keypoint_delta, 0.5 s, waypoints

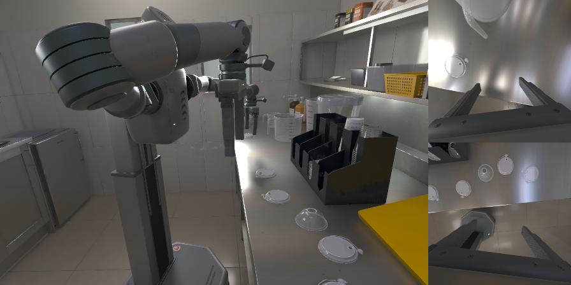R 46 190 595, 0 100 0, -28 0 -96, 128. L 218 394 1488, -3 100 9, 26 10 -96, 110. Base. Camera 494, -2 30 95, 100 6 0

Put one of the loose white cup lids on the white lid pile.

R500500500 L521499648570500554405502417 B500500500
